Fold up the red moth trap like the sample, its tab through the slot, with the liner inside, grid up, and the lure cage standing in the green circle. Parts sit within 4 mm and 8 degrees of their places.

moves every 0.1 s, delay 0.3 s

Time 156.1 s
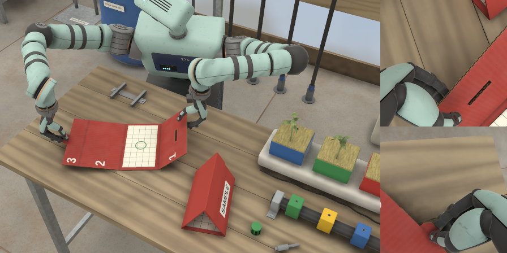C545 R399742487554584500416554499000t513533604i519544605m503545605e374694560 L494733496428570504430428504022t513478604i517444605m503443605e578689521

R507497501500500528500
R507497501500500528500
R507498501499500528500
R507499502500500528500
R507500502500500529500
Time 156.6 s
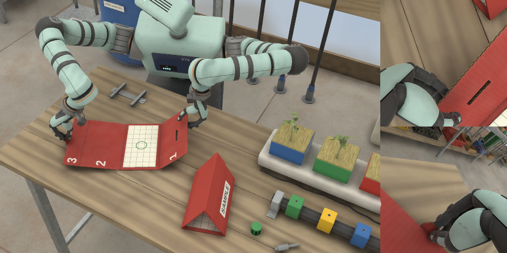C545 R401741486504600500400504500000t513533604i519544605m503545605e386684553 L494733496428570504430428504022t513478604i517444605m503443605e578689521

R507500501500500530500
R507500501500500527500
R505500501500500521500t501511496i498491496m501496498
R502500501500500512500t500504499i499497499m500498499
Rt500499500i501500500m500501500
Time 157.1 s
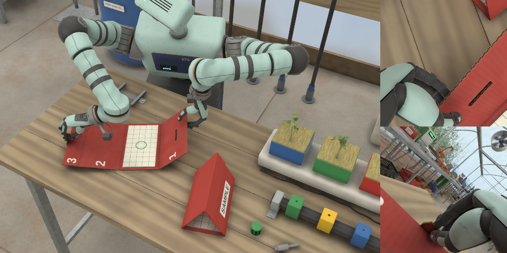C545 R403741487451587500413451500000t513534604i519544605m503545605e408678544 L494733496428570504430428504022t513478604i517444605m503443605e578689521

Rt500498500i501501500
Rt500497500i501501499m500501499
Rt500497500i500502499m500502499
Rt500493500i500507499m500506499
Rt500487501i500512500m500510500
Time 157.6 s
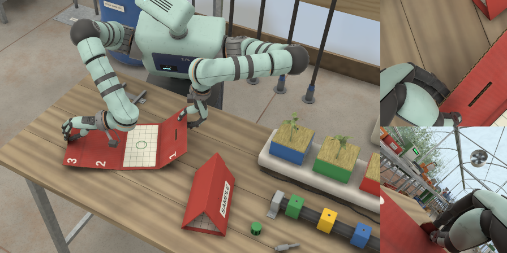C545 R403741487438579500421438500001t513533604i519546606m503547606e418678540 L494733496428570504430428504022t513478604i517444605m503443605e578689521

Ri499511500
Rt500493501i499505501
Rt500498500i499501500
hold
R500499501500500499500m501500500
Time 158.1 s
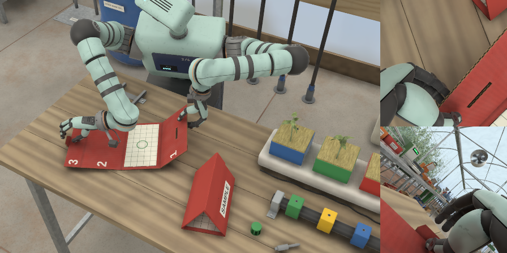C545 R403741486438579500421438500024t513520604i519558605m503557605e418678540 L494733496428570504431428504022t513478604i517444605m503443605e578689521

R498498501500500493500
R496496502500500485500
R493495502500500474500
R490494501500500466500
R488494501500500465500t500501500
R489495501500500465500
